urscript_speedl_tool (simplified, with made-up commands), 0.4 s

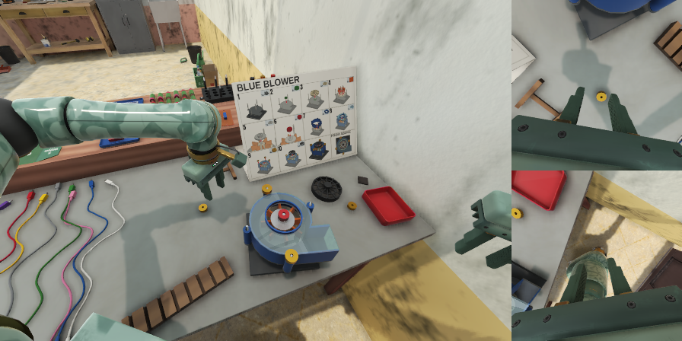R 391 351 138, 0 100 0, 84 0 -54, 34. L -111 418 335, 1 100 0, -54 0 -84, 40. Base. Head 15 46. Camera 526, 0 72 70, 100 0 0

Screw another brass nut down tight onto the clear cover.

right: speedl(in_tool([0.000, 0.000, 0.000, 0.00, 0.00, 0.00]), a=5)
right: rq_move(176)
left: speedl(in_tool([-0.098, 0.045, 0.125, 0.00, 0.00, -0.87]), a=5)
left: rq_move(163)
set_base([0.000, 0.000, 0.000])
set_head([0.00, 0.00])
